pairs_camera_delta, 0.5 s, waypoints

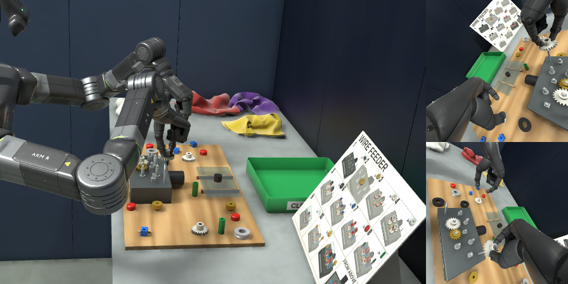R -120 21 1529, -8 92 37, 63 -25 74, 5, tips 15 32 124, 16 59 126, 6 45 64, -10 42 57, -22 42 52. L -111 -61 1731, -8 93 37, -91 -22 36, 17, tips 15 -25 124, 15 -69 125, 6 -44 74, -10 -40 66, -21 -39 60. Base. Camera 762, 8 -92 -38

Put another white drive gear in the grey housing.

R: position x=-67 y=+13 z=+43 rotation rx=-0.5 ry=+2.7 rz=+1.5 grip=-5 thumb thumb_x=+2 thumb_y=+15 thumb_z=-5 index index_x=+2 index_y=-15 index_z=-5 middle middle_x=+0 middle_y=+0 middle_z=+0 ring ring_x=+0 ring_y=+1 ring_z=-1 little little_x=+0 little_y=+0 little_z=-1 | L: position x=+39 y=+51 z=+84 rotation rx=+0.2 ry=+1.4 rz=+0.5 grip=-1 thumb thumb_x=+0 thumb_y=+0 thumb_z=+0 index index_x=+0 index_y=+0 index_z=+0 middle middle_x=+0 middle_y=+0 middle_z=+0 ring ring_x=+0 ring_y=+0 ring_z=-1 little little_x=+0 little_y=+0 little_z=+0 | base forward=+0 left=+0 turn_left=+0.0
